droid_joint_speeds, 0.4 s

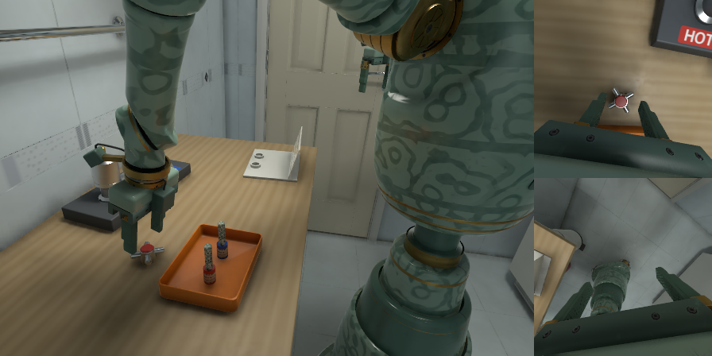R joints 93 54 -88 117 -127 111 -153, 414 -231 203, 0 0 -100, 0 -100 0, 110. L joints 20 111 -72 110 88 -27 53, 231 593 54, 17 11 -98, 53 -85 0, 56. Torso joints 392. Base. Camera -266 698 409, 72 -53 -45, -58 -81 3

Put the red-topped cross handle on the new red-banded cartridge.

[0.00, 0.00, 0.00, 0.00, 0.00, 0.00, 0.00, 0.00, -0.01, -0.01, -0.03, -0.01, -0.04, 0.03, 0.01, 0.49, 0.000, 0.000, 0.000, 0.000]
